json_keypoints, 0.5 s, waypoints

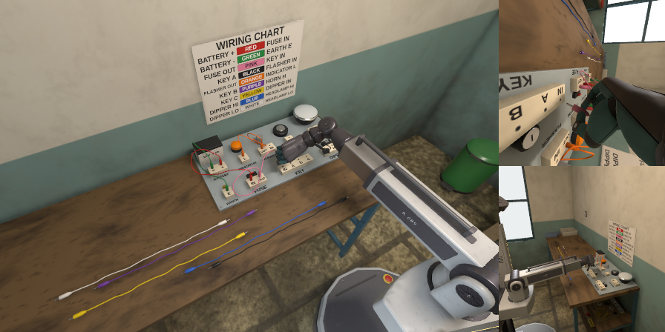R 697 251 78, 64 36 -68, -50 87 0, 0, tips 18 37 104, 19 57 104, 7 32 70, -8 29 64, -17 31 56. Base. Camera 93 609 841, 61 -23 -76, -39 -92 -3
{"arm": {"points": [620.5, 207.9, 159.8, 701.8, 242.7, 78.1, 691.9, 260.1, 78.1], "thumb": [18.1, 37.2, 103.9], "index": [19.0, 57.3, 103.8], "middle": [6.8, 32.2, 69.8], "ring": [-7.7, 28.9, 63.8], "little": [-17.0, 30.6, 56.2]}, "base": [0.0, 0.0, 0.000]}

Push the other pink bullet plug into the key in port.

{"arm": {"points": [618.6, 212.7, 146.1, 701.1, 246.3, 65.1, 691.2, 263.7, 64.7], "thumb": [19.1, 43.0, 100.7], "index": [19.7, 52.2, 101.3], "middle": [6.8, 32.2, 70.5], "ring": [-7.9, 29.2, 62.6], "little": [-16.6, 30.6, 56.8]}, "base": [0.0, 0.2, 0.000]}
